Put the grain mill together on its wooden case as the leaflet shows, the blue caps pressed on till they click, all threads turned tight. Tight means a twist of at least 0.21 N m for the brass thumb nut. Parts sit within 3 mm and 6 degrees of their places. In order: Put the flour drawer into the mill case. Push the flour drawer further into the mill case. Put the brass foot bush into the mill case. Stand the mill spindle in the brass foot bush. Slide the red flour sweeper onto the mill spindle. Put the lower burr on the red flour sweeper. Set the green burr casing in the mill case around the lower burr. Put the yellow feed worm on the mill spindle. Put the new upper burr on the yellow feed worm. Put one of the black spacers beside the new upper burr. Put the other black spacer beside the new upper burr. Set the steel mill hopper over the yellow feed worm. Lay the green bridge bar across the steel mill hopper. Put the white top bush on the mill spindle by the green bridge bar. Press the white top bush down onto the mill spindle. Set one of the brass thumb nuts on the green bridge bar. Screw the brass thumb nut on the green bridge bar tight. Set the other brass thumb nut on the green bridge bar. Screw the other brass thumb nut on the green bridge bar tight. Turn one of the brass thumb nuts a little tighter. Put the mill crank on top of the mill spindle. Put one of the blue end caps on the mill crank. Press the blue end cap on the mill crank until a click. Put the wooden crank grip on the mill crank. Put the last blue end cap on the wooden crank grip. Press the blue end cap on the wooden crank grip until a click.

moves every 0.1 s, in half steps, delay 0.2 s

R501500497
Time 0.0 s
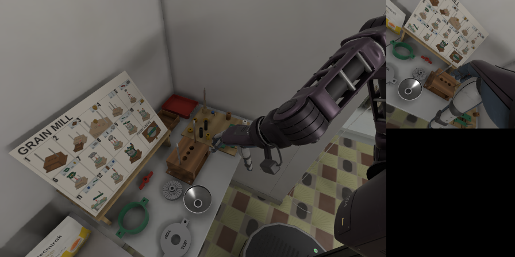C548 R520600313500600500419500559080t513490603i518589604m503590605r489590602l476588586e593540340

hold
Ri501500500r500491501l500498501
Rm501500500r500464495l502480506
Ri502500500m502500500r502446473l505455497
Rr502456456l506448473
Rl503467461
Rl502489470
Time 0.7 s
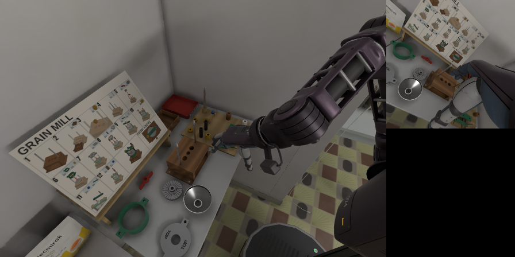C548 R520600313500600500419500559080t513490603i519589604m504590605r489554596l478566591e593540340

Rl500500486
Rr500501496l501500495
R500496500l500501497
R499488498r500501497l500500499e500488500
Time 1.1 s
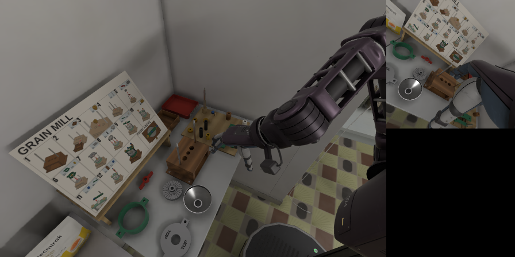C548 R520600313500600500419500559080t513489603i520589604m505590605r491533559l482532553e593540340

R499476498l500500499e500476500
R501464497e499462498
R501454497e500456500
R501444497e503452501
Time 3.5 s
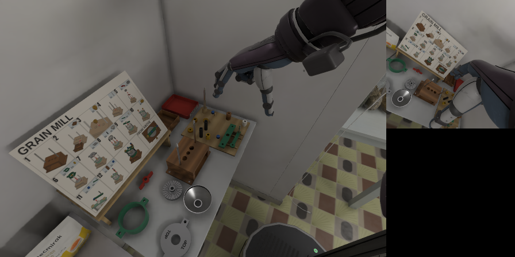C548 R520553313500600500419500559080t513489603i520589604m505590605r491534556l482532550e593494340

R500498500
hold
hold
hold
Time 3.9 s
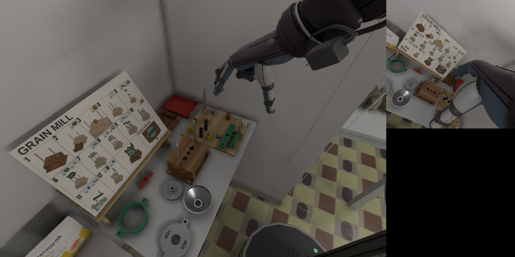C548 R520552313500600500419500559080t513489603i520589604m505590605r491534556l482532550e593492340

B503502504
B513506516
B527513534
B540521551
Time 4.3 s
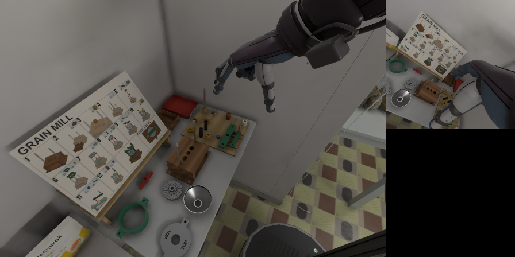C548 R520552313500600500419500558080t513489603i520589604m505590605r491534556l482532550e593492340

B549526562
B554529568
R498500494 B553528568
B548526562
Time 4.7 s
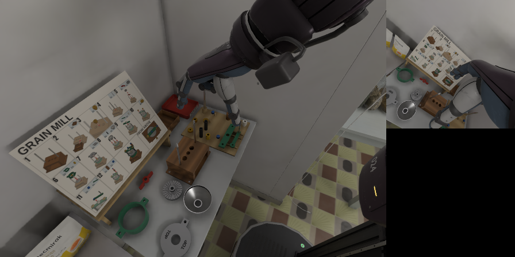C548 R500552303500600500412500548080t513489603i520589604m505590605r491534556l482532550e568493337

B540521551
B529515536
B514507518
hold
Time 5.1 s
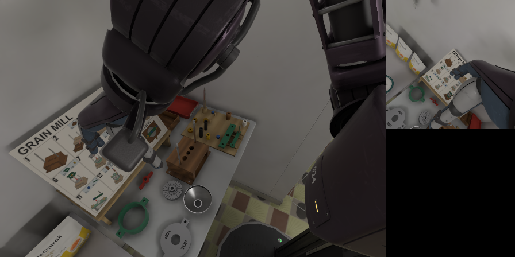C548 R474552285501600500406501533080t513489603i520589604m505590605r491534556l482532550e535492330

hold
hold
hold
hold
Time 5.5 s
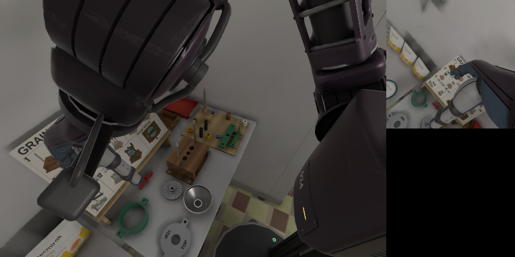C548 R469552278500600500404500528080t513489603i520589604m505590605r491534556l482532550e530492328

hold
hold
hold
hold
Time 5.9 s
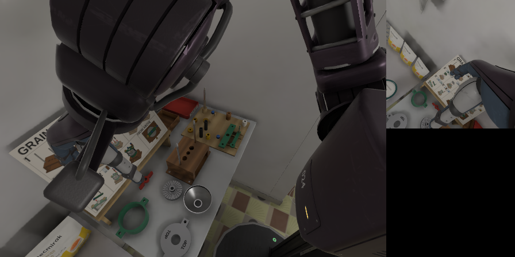C548 R469552279500600500404500528080t513489603i520589604m505590605r491534556l482532550e529492328

hold
hold
E487503
E460509
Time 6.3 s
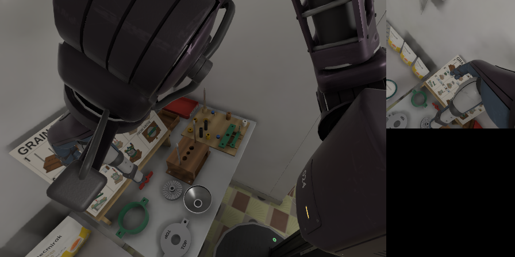C548 R469552279500600500404500528080t513489603i520589604m505590605r491534556l482532550e529492328

E425518
E393526
E371531
E365532
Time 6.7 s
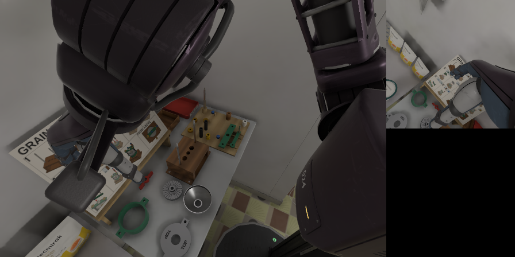C548 R469552279500600500404500528080t513489603i520589604m505590605r491534556l482532550e529492328

E375529
E402523
E438515
hold
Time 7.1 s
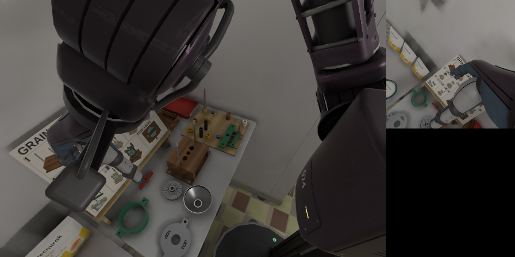C548 R469552279500600500404500528080t513489603i520589604m505590605r491534556l482532550e529492328

hold
hold
hold
hold
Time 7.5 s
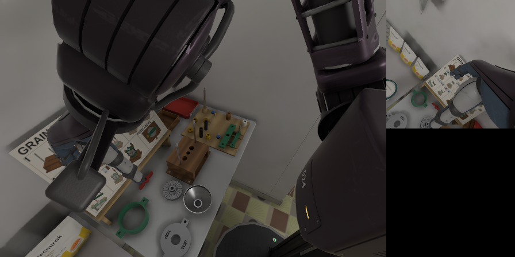C548 R469552279500600500404500528080t513489603i520589604m505590605r491534556l482532550e529492328

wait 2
R501502494498500499500
R503508486490500497500
R507516470482500492500
R512522457471500486500
R518526442460500482500
R523526428449502477500e460538528
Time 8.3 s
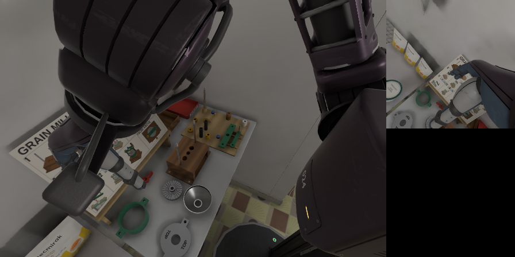C548 R470553276502600494404504528080t513489603i520589604m505590605r491534556l482532550e528493329

R529522418440504472500e452550533
R536512410431508464500e447560535
R540496406422512455500e447568539
R542478407413516446500e446580541
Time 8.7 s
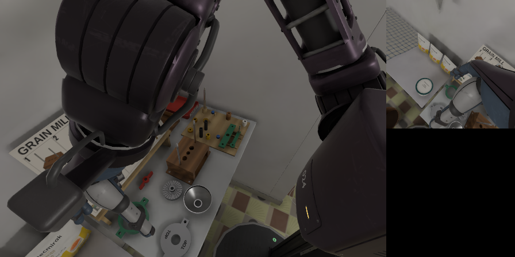C548 R474557265514594468406523525080t513489603i520589604m505590605r491534556l482532550e521500333

R537456416409520437500e447592542
R527434430405524427500e450606546
R510414453403528419500e457614545
R490402481402530412500e466622545
